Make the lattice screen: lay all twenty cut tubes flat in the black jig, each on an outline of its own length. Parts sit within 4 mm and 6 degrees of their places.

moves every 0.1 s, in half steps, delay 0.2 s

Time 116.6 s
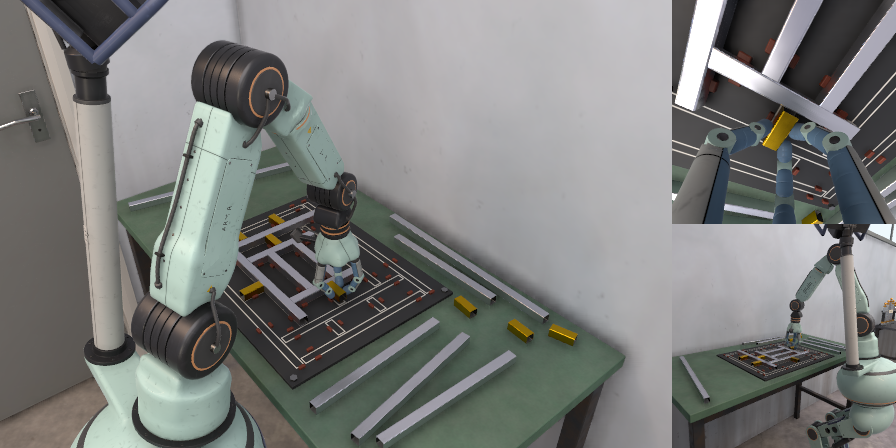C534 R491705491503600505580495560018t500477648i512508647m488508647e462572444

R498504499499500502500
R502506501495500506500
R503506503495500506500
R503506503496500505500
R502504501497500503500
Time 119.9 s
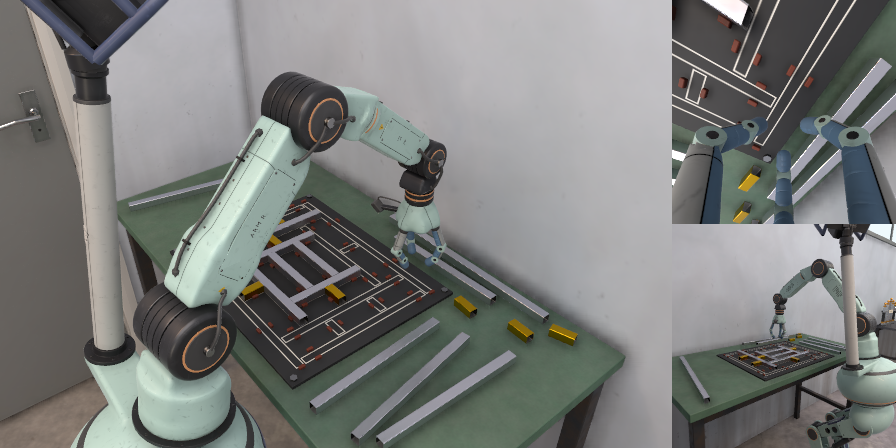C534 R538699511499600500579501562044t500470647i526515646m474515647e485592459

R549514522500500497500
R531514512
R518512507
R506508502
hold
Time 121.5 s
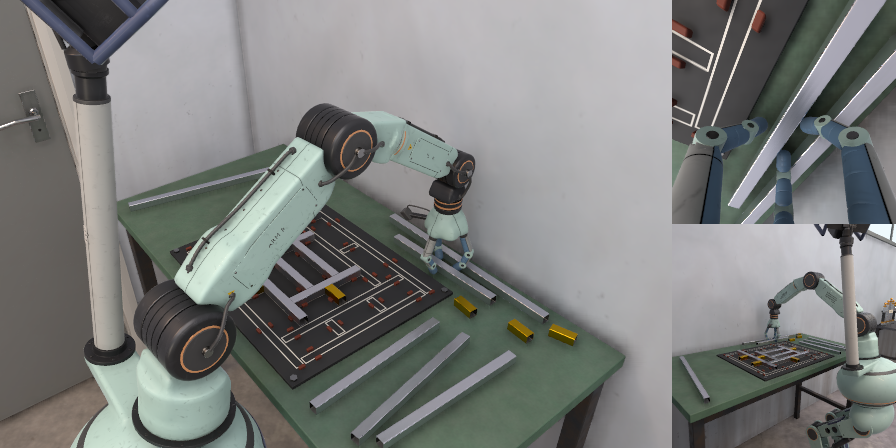C534 R550710516500600500579500562044t500470647i526515646m474515647e493605465

Rt500503502i497498501m503498501
hold
Rt500503501i497498500m504498500
Rt500506499i496497499m505498499
Rt500507499
hold
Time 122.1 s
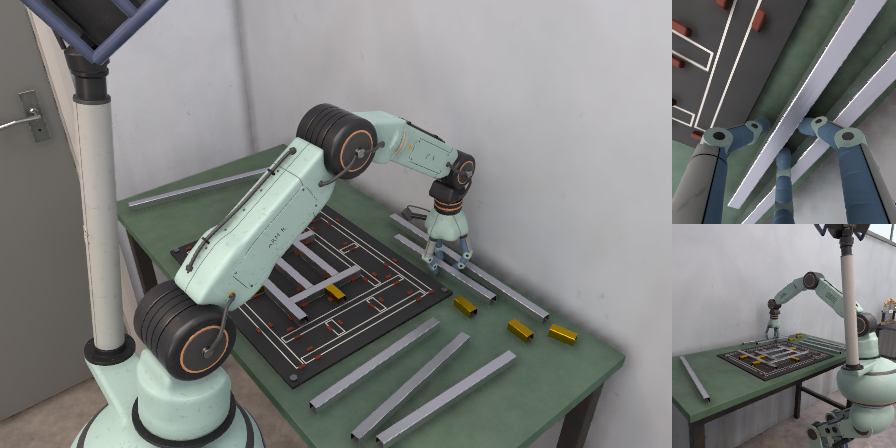C534 R550710516500600500579500562035t500474648i522513647m478513647e493605465

Rt500506499m501499500
Rt500506499i498499500
Rt500506499m501498499
Rt500507499i497498500m501496499
Rt500508498i497496500m502495498
Rt500509496m502494498
R500500500t500511495i498494499m502493498
R500490500
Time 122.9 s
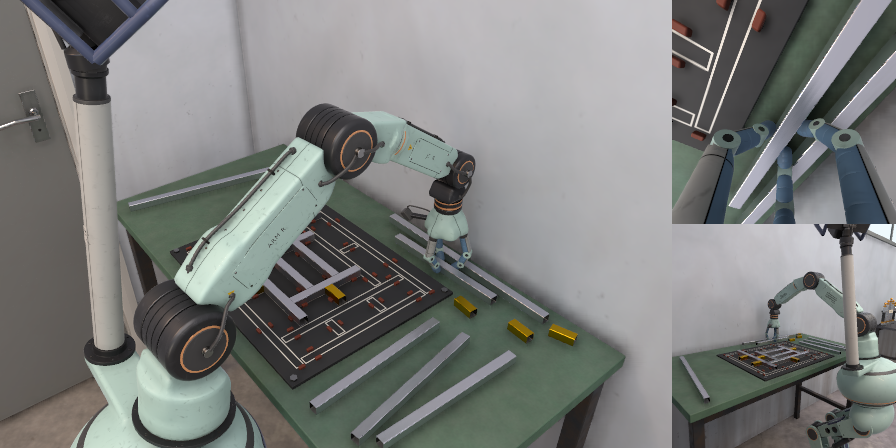C534 R550710516500600500579500562028t500481648i519513648m480513647e493605465

R499476502
R496458502
R490446502
R465452508
R438464517
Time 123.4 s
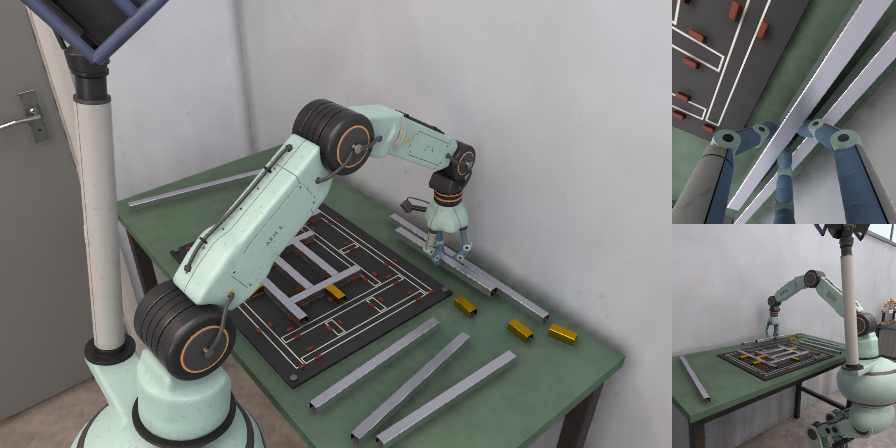C534 R549702517500600500579500562028t500482648i519513648m480513647e491601463

R416482522
R406494524
R400500525
R400500525499502502500
R399498526
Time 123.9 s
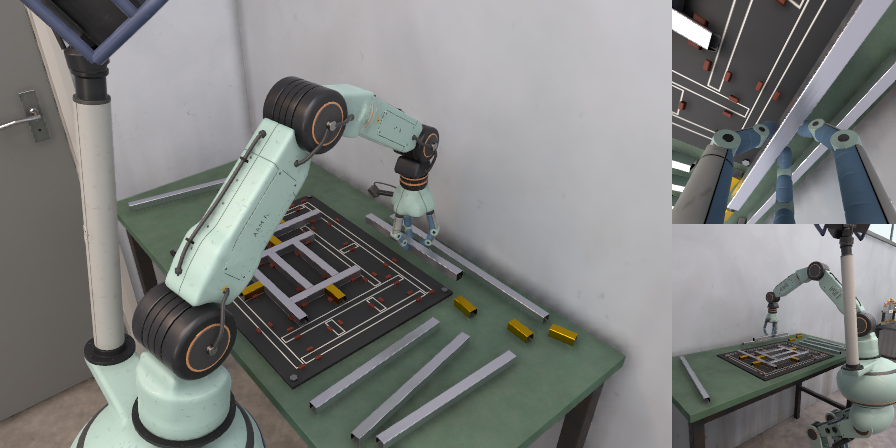C534 R527697523501600500579499562028t500482648i519513648m480513647e479591463

R401498528
R406502524
R411506524
R427508521
R442512515
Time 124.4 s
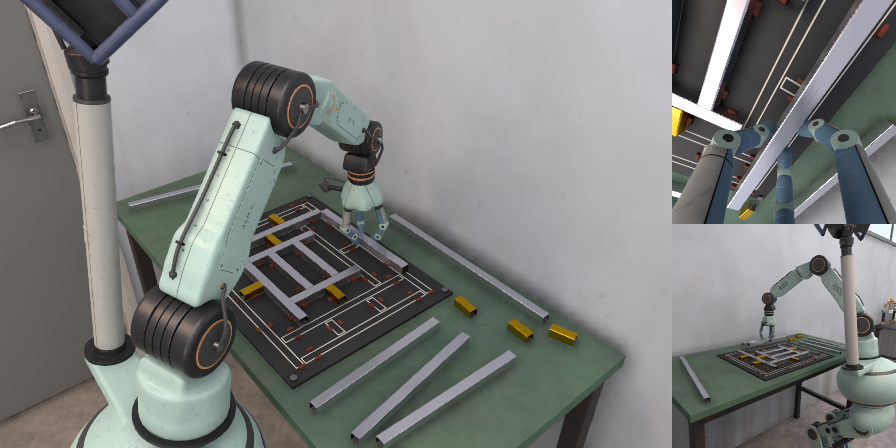C534 R500698530501600500579500561028t500482648i519513648m480513647e468586465

R465516508
R483514505
R494508501502502501500
hold
R500498500
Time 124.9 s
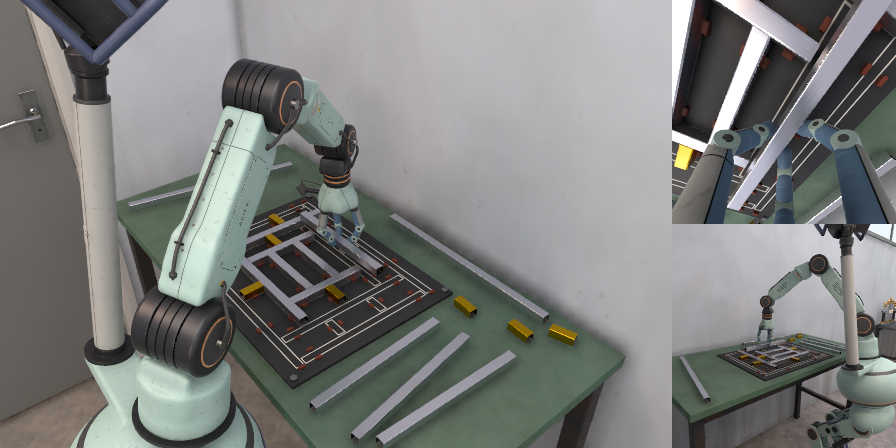C534 R491701532500600500580500561028t500482648i519513648m480513647e466586466

hold
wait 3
R500500500502498501500
R501502498503496500500
R501506498
R500510500
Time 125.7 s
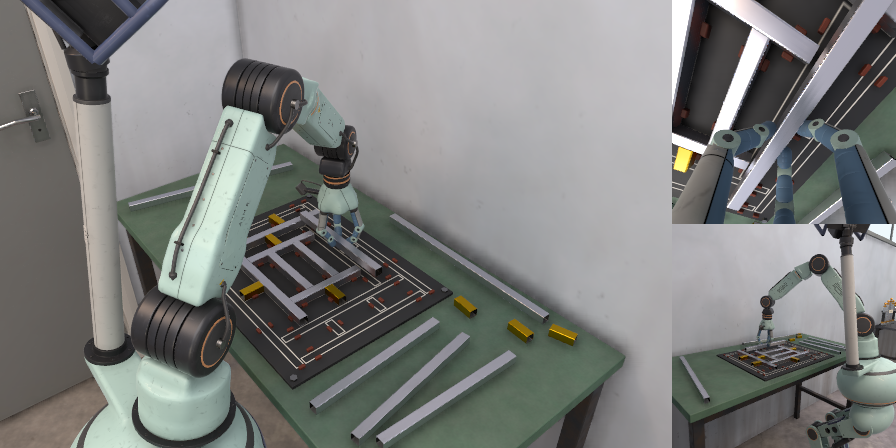C534 R491701532500600501579499561028t500482648i519513648m480513647e466586466

R497516500
R494518501
R496516499
R498512499
R500510500
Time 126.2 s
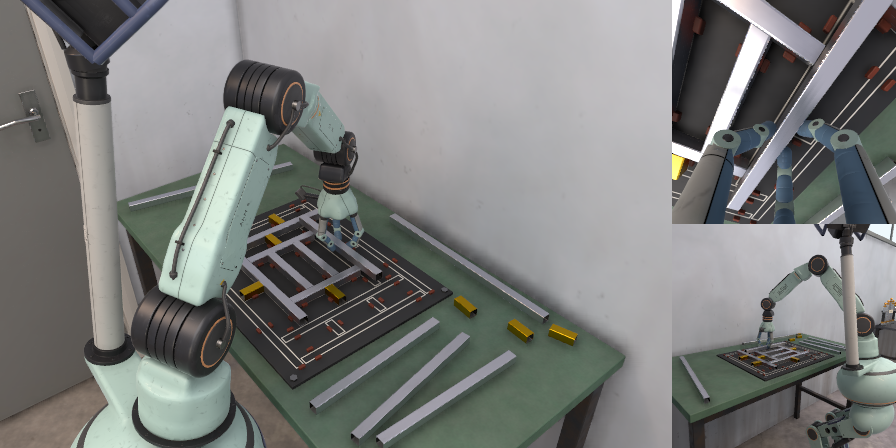C534 R491705532500600502579499562028t500482648i519513648m480513647e466587468

R502510501
hold
R500500500503500500500
Rt500506497i502498499
R500498500500500500500t500508496i504497499
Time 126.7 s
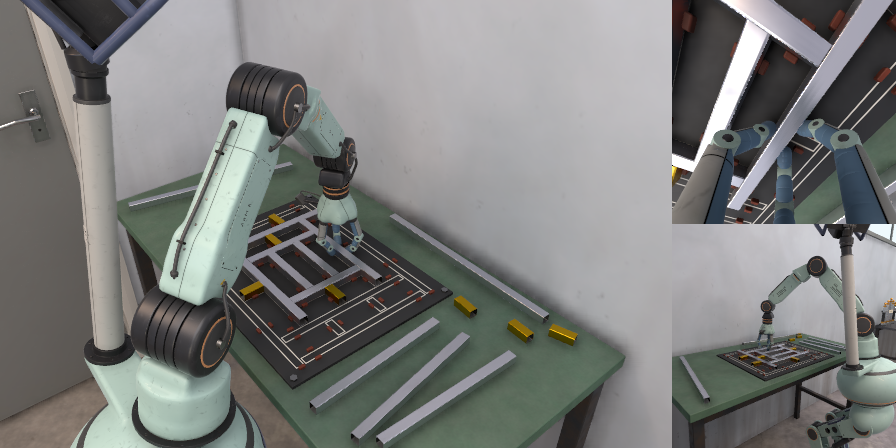C534 R491707532500600502579499562028t500481648i519513648m480513647e467588468

Rt500511495i505497499
Ri504496499
R500500500t500508496i501497499m502495499
Rt500503499i499499500m500498500
Rt500499500i499500500m499500500
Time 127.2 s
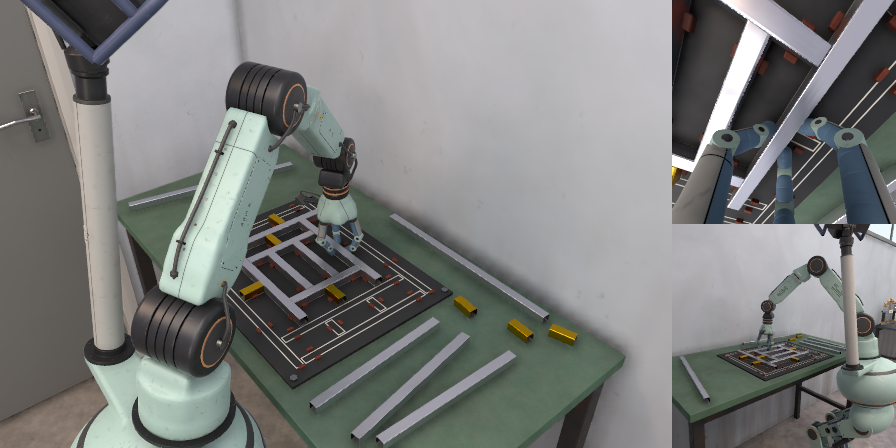C534 R491707532500600502579498562030t500482647i523514647m480513647e467588468

Rt500496500i502501500m497501500
R500498500t500495500i504502500m495502500
R500488500t500488499i508504500m491504500
R503476500t500491499i504502500m494502500
R519468495t500496500i500499500m499500500
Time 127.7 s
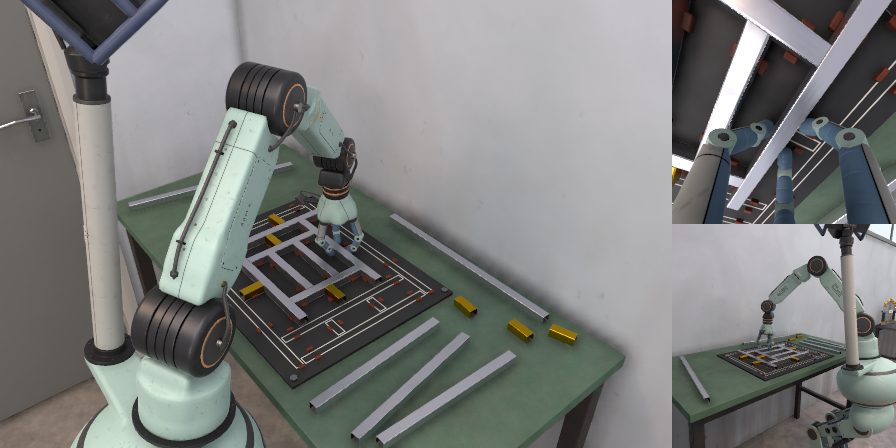C534 R491707532500600502579498562038t500476648i525515647m476515647e466587468

R542466493t500500499
R570476490t500501500
R591490486500502497500
R601498484
R605500482
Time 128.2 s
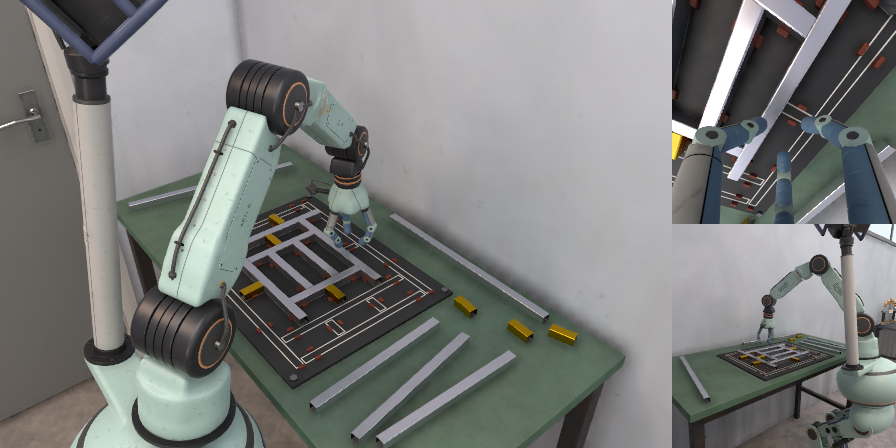C534 R502700530500600502579498562045t500470647i526515647m474515647e471587465

R606500483501502498500
R606500483
R603500483500502497500
R603500483
R601502484500502497500
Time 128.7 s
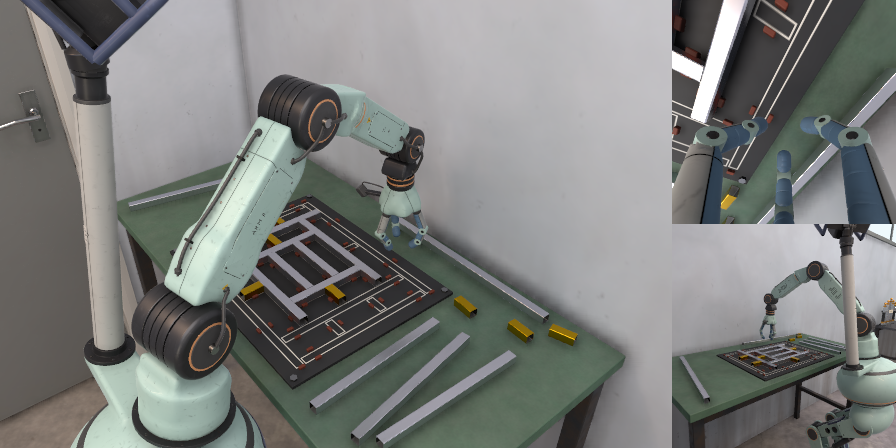C534 R532699525501600503580497560044t500470647i526515647m474515647e483596465

R598504484
R583508487500502497500
R566512489
R539514493
R521514496
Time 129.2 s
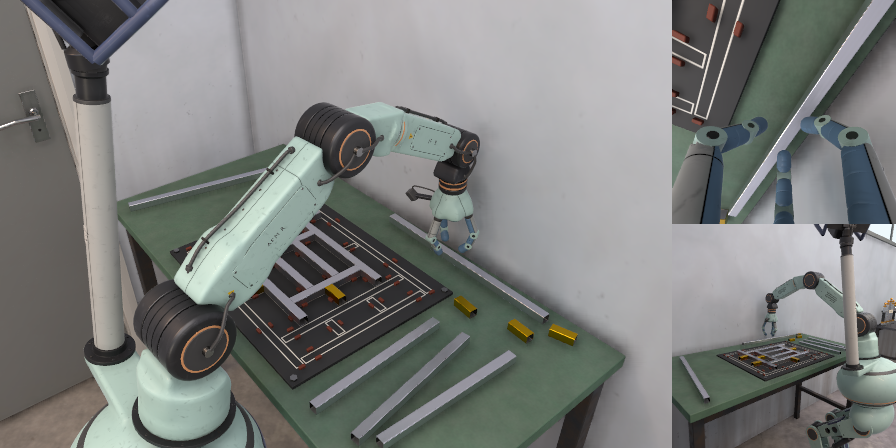C534 R557701521502600502581497559044t500470647i526515647m474515647e495608465

R507508498501500498500
hold
R500500500
hold
hold
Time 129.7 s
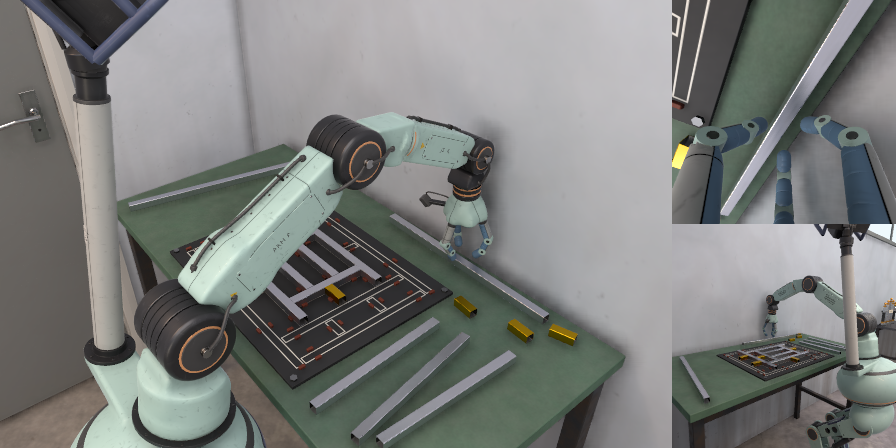C534 R561703520503600503581496559044t500470647i526515647m474515647e497610465

R500516500
R500530500
R500532500
R500524500
R500514500
hold
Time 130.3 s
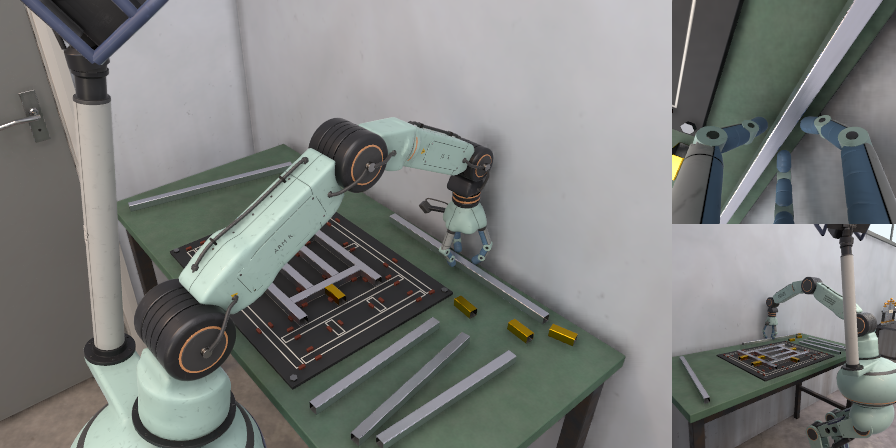C534 R562709520503600503581496559044t500470647i526515647m474515647e498613466

hold
hold
Rt500504501i496498500m504498500
hold
Rt500504501i496497500m504498500
Rt500505501i496498500m504497500
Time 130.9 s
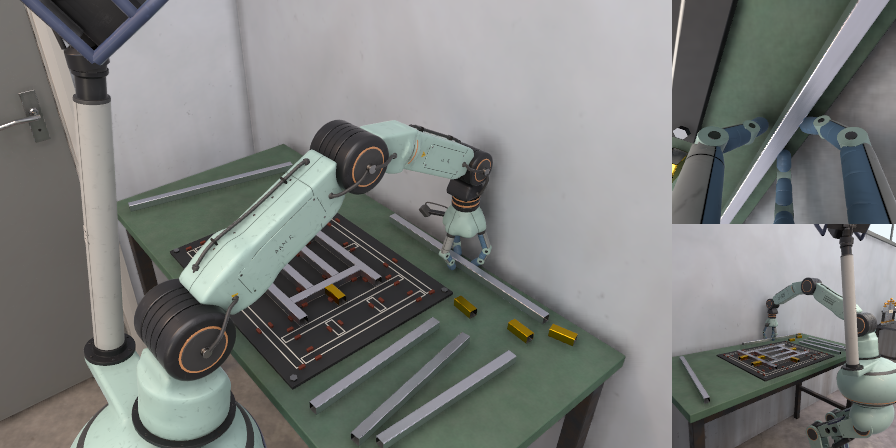C534 R561710520503600503581496559039t500473648i524514647m476514647e498613466

Rt500506500m503498500
Rt500507499
Rt500508498i499499499m503498499
Rt500509497i499498499m503497498
Rt500510496i498497499m504496498
Rt500511496i498495499m503494498
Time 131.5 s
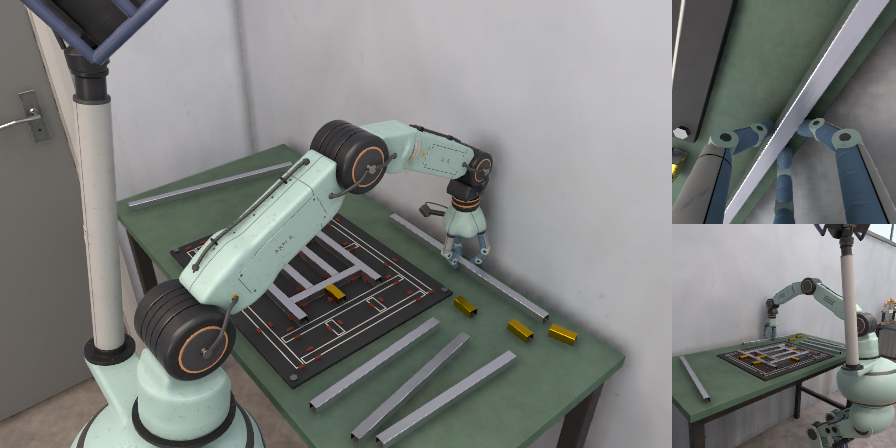C534 R561710520503600503581496559029t500481648i520513647m480513647e498613466

Rt500512495i498494498m503493498
Ri497492498m503492498
R500498500t500512494
R500486500
R500472500
R496454499
R484440497
R453448488
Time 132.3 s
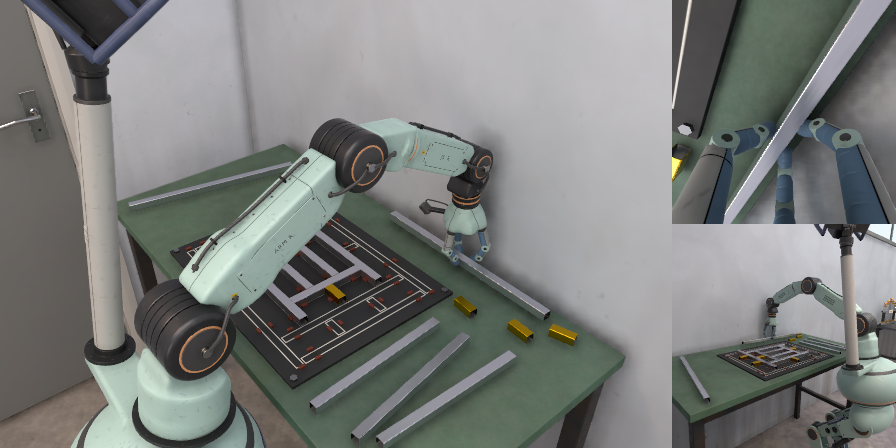C534 R561706520503600503581496559028t500482647i520513647m480513647e497610466

R423464481
R404482476
R396494475
R396498475
R395498474
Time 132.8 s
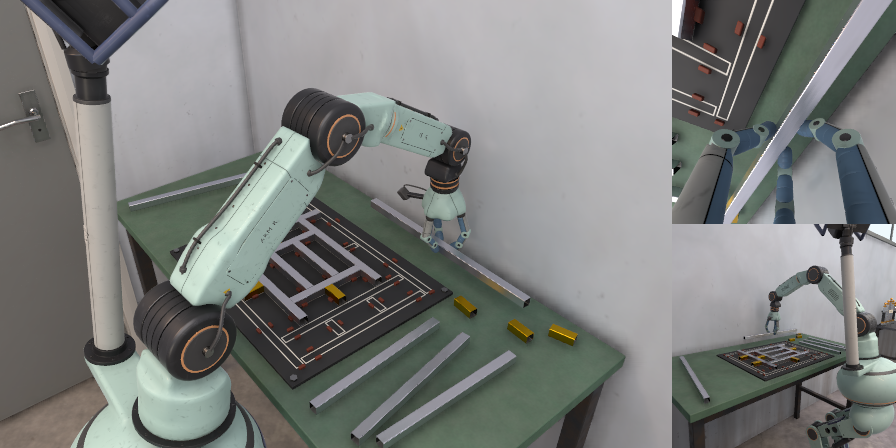C534 R543696516504600503581495559028t500482647i520513647m480513647e484592459

R395500474499498502500
R392500474
R392498474
R395498474
R396500475
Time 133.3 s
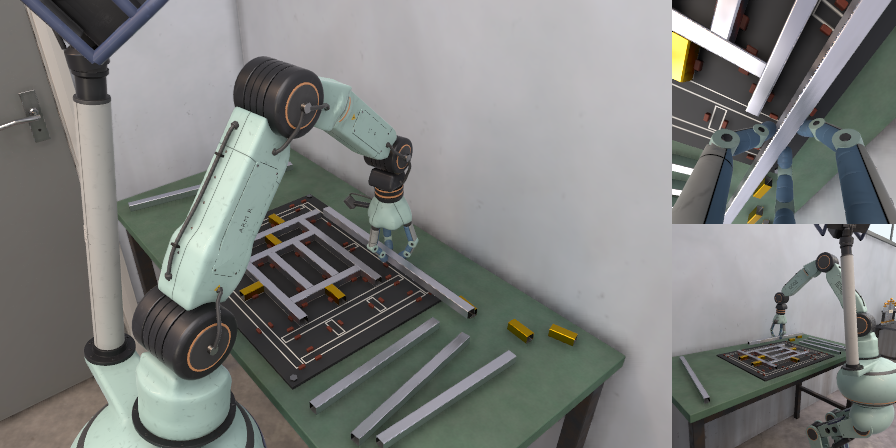C534 R514696509504600503580495560028t500482647i520513647m480513647e469578451

R396500475
R392498474
R392498474
R395500477
R396500475
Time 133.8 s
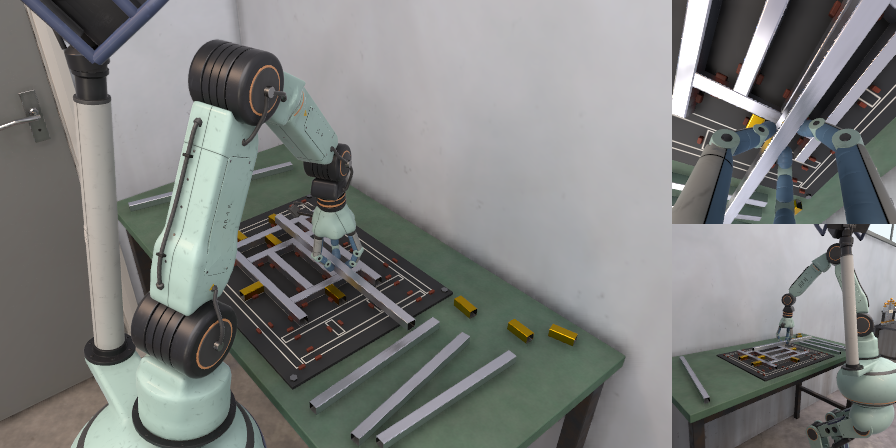C534 R484696502504600503580495560028t500482647i520513647m480513647e457570443

R394498476
R394498476500498503500
R394500476
R398504477
R415510481
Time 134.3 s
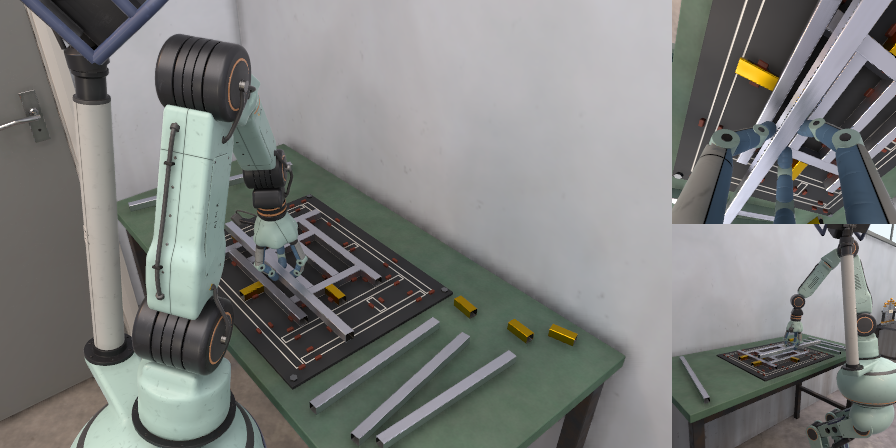C534 R455696495504600503580495560028t500482647i520513647m480513647e450567436

R436514487
R459514493
R478514495499500502500
R491508498
hold
